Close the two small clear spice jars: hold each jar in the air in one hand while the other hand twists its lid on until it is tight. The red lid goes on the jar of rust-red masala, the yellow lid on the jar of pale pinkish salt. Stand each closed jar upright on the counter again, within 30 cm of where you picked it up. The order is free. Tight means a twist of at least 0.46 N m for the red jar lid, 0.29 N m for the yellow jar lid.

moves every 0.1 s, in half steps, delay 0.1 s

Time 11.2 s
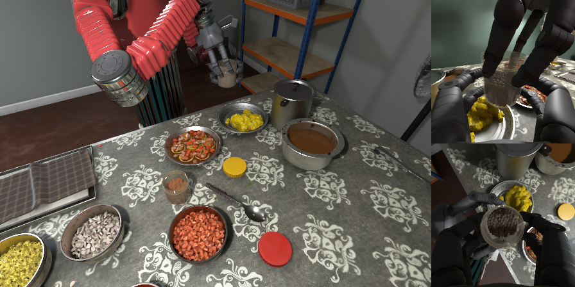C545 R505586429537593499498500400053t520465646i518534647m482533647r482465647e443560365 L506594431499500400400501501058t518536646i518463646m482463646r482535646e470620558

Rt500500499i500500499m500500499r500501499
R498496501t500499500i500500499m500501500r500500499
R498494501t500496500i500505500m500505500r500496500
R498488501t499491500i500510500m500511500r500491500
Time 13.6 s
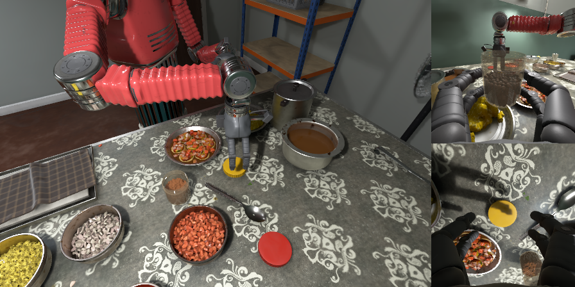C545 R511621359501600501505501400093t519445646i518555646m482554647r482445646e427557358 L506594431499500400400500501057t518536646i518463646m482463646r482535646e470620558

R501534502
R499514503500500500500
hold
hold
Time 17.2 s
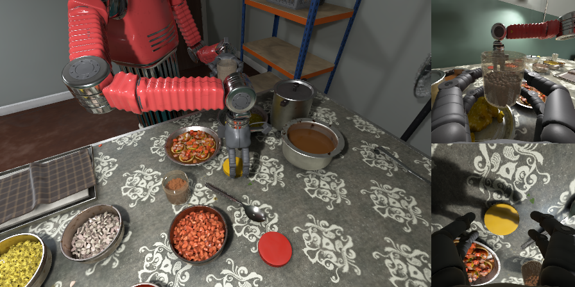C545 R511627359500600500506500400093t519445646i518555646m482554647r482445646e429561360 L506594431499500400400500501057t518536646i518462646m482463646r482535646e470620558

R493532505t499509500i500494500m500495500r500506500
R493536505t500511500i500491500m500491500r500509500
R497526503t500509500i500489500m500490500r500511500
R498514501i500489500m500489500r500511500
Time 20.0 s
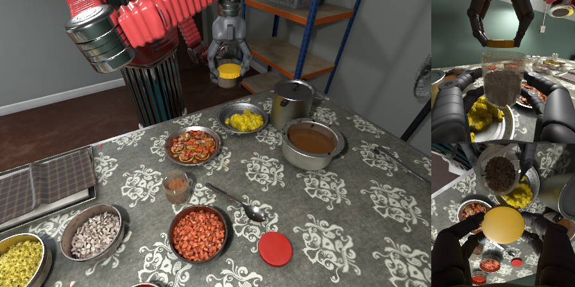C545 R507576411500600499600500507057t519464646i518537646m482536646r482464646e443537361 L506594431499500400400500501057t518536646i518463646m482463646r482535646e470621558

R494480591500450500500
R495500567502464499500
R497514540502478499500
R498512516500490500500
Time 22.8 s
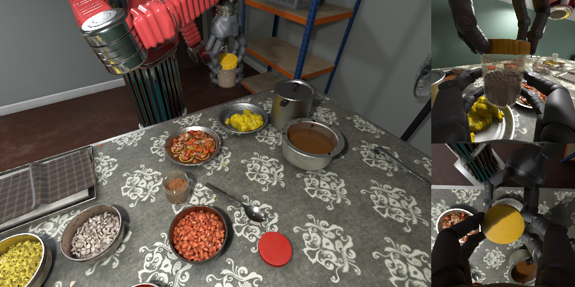C545 R506578429500598517588491547057t519464646i518537646m482536646r482464646e448539364 L506594431499500400400500501057t518536646i518463646m482463646r482535646e470620558

R499504507478500500500i502450478m502451479r502549479
R498504505478500500500i502450478m502451479r502549479
R498506501485500500500i502450478m502451479r502549479
R499508498i502450478m502451479r502549479
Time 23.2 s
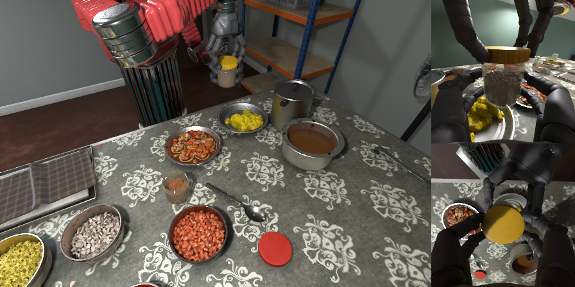C545 R506580430500600502588499548057t519464646i518537646m482536646r482464646e453537367 L506594431499500400400500501057t518536646i518463646m482463646r482535646e470620558

R497506499498500501500i502450478m502451479r502549479
R497502499i502450478m502451479r502549479
Ri502450478m502451479r502549479
Ri502450478m502451479r502549479
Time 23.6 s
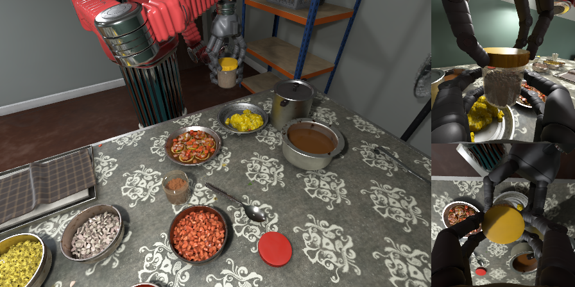C545 R506581429500600500588500548057t519464646i518537646m482536646r482464646e454537368 L506594431499501400400500501057t518536646i518462646m482463646r482535646e470620558

Ri502450478m502451479r502549479
Ri502450478m502451479r502549479
Ri502450478m502451479r502549479
Ri502450478m502451479r502549479
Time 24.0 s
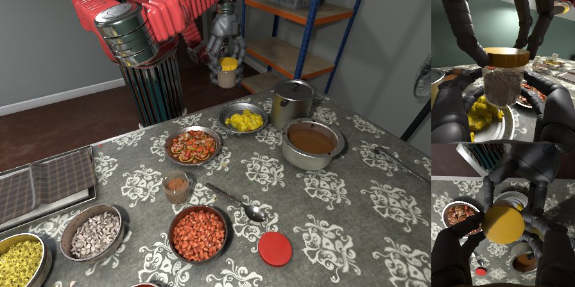C545 R506581429500600500588500548057t519464646i518537646m482536646r482464646e454537368 L506594431499500400400500501057t518536646i518462646m482463646r482535646e470620558

Ri502450478m502451479r502549479
Ri502450478m502451479r502549479
Ri502450478m502451479r502549479
Ri502450478m502451479r502549479
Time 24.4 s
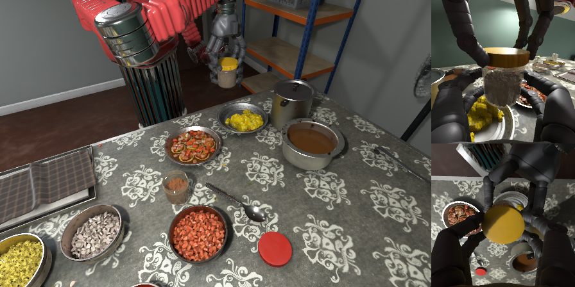C545 R506581429500600500588500548057t519464646i518537646m482536646r482464646e454537368 L506594431499500400400500501057t518536646i518462646m482463646r482535646e470620558

Ri502450478m503451479r502549479
Ri503450478m503451479r503549479
Ri503450478m503451479r503549479
Ri503450478m503451479r503549479
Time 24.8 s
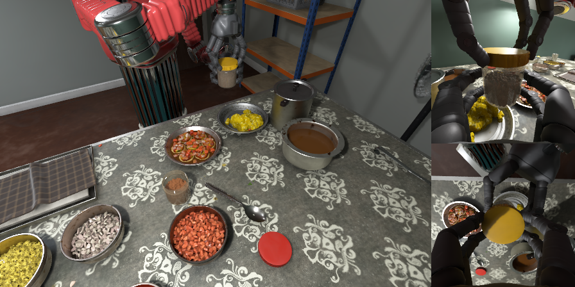C545 R506581429500600500588500548057t519464646i518537646m482536646r482464646e454537368 L506594431499500400400500501057t518536646i518462646m482463646r482535646e470620558

Ri503450478m503451479r503549479
R497502499500508500500i503450478m503451479r503549479
R497502499500530500500i503450478m503451479r503549479
R497502499498556501500i503450478m503451479r503549479
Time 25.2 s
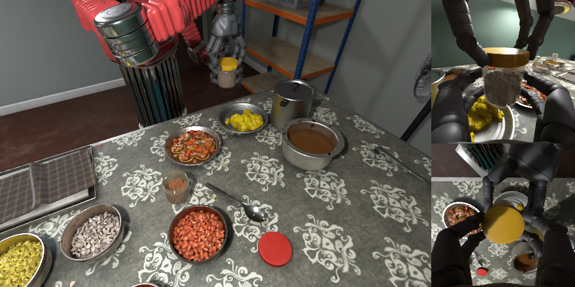C545 R506581429500600500588499547057t519464646i518537646m482536646r482464646e453537368 L506594431499500400400500501057t518536646i518462646m482463646r482535646e470620558

R498502501499584503500i503450478m503451479r503549479
R498502501501604502500i503450478m503451479r503549479
R498502501500612500500i503450478m503451479r503549479e500494500
R497502499500614500500i503450478m503451479r503549479
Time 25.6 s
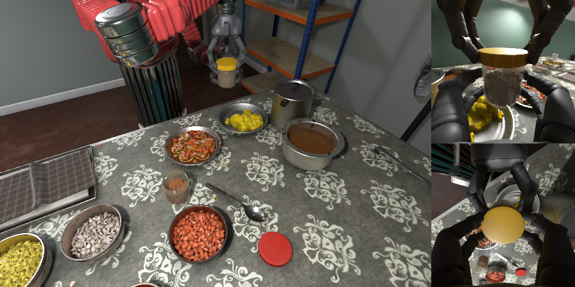C545 R506581429500600500599500486057t519464646i518537646m482536646r482464646e454537368 L506594431498500400400500502057t518536646i518462646m482463646r482535646e470620558

R496502500500614500500i503450478m503451479r503549479
R496502501501616502500i503450478m503451479r503549479
R498502501501616502500i503450478m503451479r503549479
R498502501501616502500i503450478m503451479r503549479e500496500
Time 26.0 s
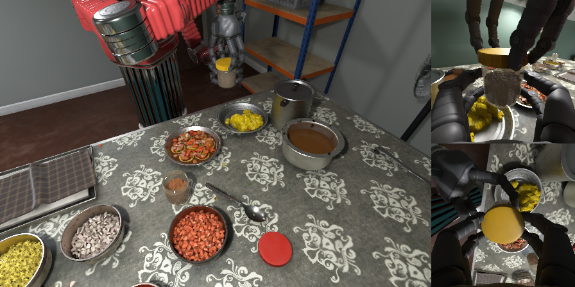C545 R506581429500600500558500419056t519464646i518536646m482536646r482464646e453536368 L506594431498501400400500502057t518536646i518462646m482463646r482535646e471620558

R498502501500612500500i503450478m503451479r503550479
R496502501500616500500i503450478m503451479r503550479
R498502501501614502500i503450478m503451479r503550479
R498502501501614502500i503450478m503451479r503549479
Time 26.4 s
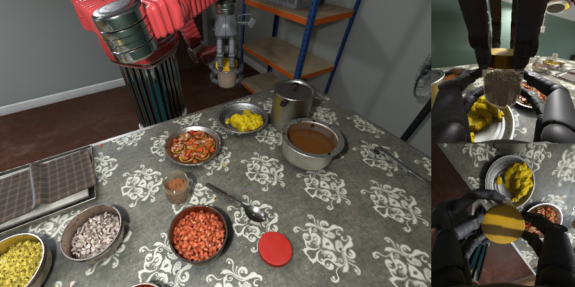C545 R506581429501600500483500401056t519464646i518536646m482536646r482464646e453536368 L506594431498500400400500502057t518536646i518462646m482463646r482535646e471620558

R498502501501616502500i503450478m503451479r503549479e500496500
R498502501500616500500i503450478m503451479r503549479
R498502501500614500500i503450478m503451479r503549479
R498502501500614500500i503450478m503451479r503549479
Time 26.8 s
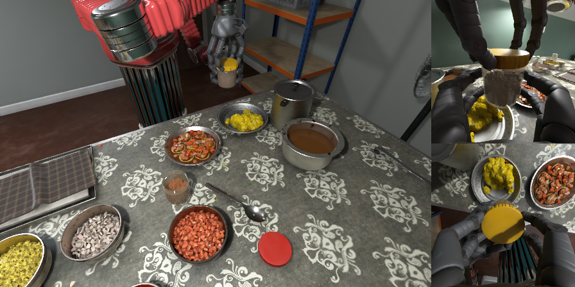C545 R506581429500600500423500436056t519464646i518536646m482536646r482464646e453535368 L506594431498501400400500502057t518536646i518462646m482463646r482535646e471621558

R498502501501614502500t498534488i503450478m504451479r504549479e500496500
R500502500501616502500i504450478m504451479r504549479
R500502500501616502500i504450478m504451479r504549479
R498502501500612500500i504450478m504451479r504549479
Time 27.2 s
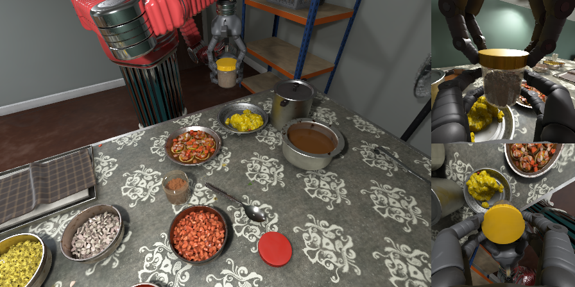C545 R506581429500600500402500520057t518464646i518537646m482537646r482464646e453534368 L506594431498500400400500502057t518536646i518462646m482463646r482535646e471620558

R498502501500598500500i504450478m504451479r504549479
R498502501500580500500i504450478m504451479r504549479e497494497
R500502500501560502500i504450478m504451479r504549479
R500500500501544502500t500534488i504450478m504451479r504549479
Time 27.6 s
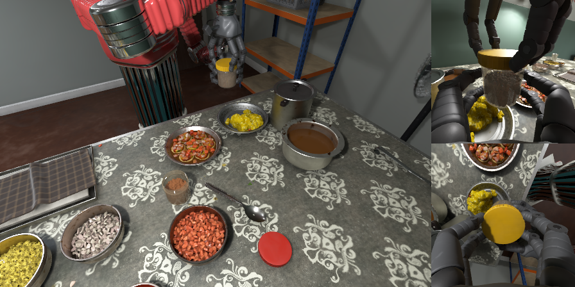C545 R506581429500600499430501571057t518464646i518537646m482537646r482464646e453533368 L506594431498501400400500502057t518536646i518462646m482462646r482535646e471620558

R500502500500536500500i504450478m504451479r504549479
R498502501500534500500i504450478m504451479r504549480
R497502499500526500500i504450478m504451479r504549479
R497502499500520500500i504450478m504451479r504549479
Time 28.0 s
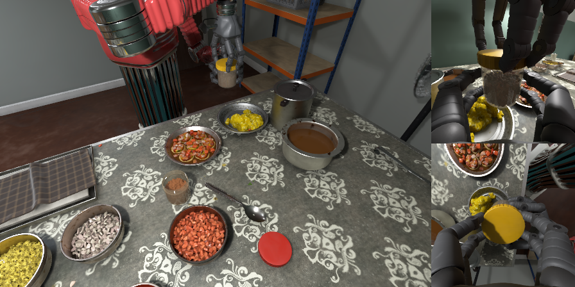C545 R506581429500600500452500588057t519464646i518537646m482536646r482464646e453533368 L506594431497500400400500503057t518535645i518462647m482462647r482535646e471620558

R500502500500516500500i504450478m504451479r504549479
R500502500501516502500i504450478m504451479r504549479
R500502500500516500500i504450478m504451479r504549479
R497502499500516500500i504450478m504451479r504549480
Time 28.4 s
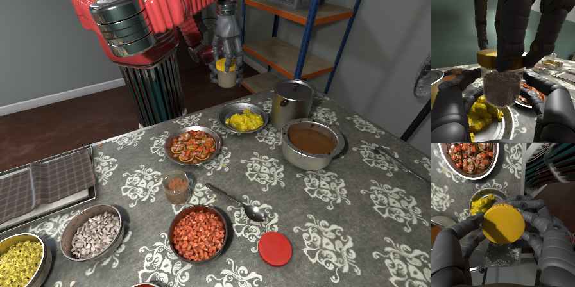C545 R506581429500600500460500592057t519464646i518536646m482537646r482464646e453533368 L506594431497500400400500503057t518535645i518461647m482461647r482534645e471620558

R498498501500498500500i504450478m504451479r504549480 L498498501500500500500
Ri504450478m504451479r504549480
Ri504450478m504451479r504549480
Ri504450478m504451479r504549479 L498498501
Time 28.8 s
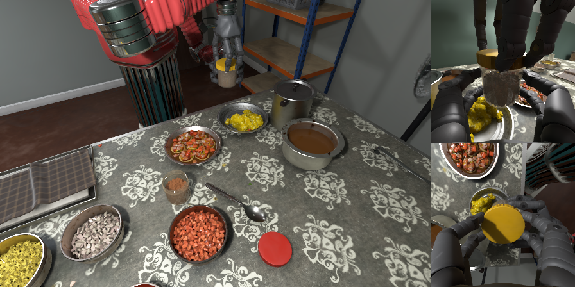C545 R506581429500600500459500591057t519464646i518537646m482536646r482464646e453533368 L506594431495500400400500505057t518534645i518461647m482461647r482533645e473619559

Ri504450478m504451479r504549479
Ri504450478m504451479r504549479
Ri504450478m504451479r504549480
Ri504450478m504451479r504549480
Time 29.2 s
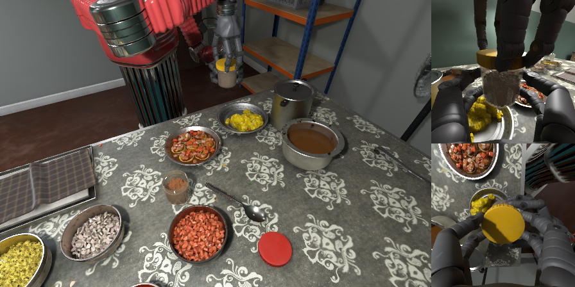C545 R506581429500600500459500591057t519464646i518537646m482536646r482464646e453533368 L506594431496500400400500504057t518534645i518461647m482461647r482533645e472620559

Ri504450478m504451479r504549479
Ri504450478m504451479r504549479
Ri504450478m504451479r504549480
Ri504450478m504451479r504549480
